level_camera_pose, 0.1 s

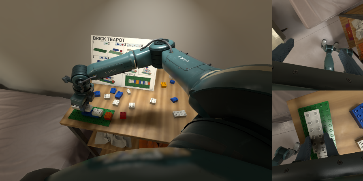R -254 469 345, -26 96 5, 21 1 98, 31. L -548 247 20, 0 100 0, 78 0 63, 110. Base. Head -39 46. Camera 544, 0 72 69, 100 0 0
R437617336474596505521501598031 L363562255500600500578500563110 B500500500 E500500

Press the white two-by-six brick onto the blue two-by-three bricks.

R437618337474597505521500598000 E501500
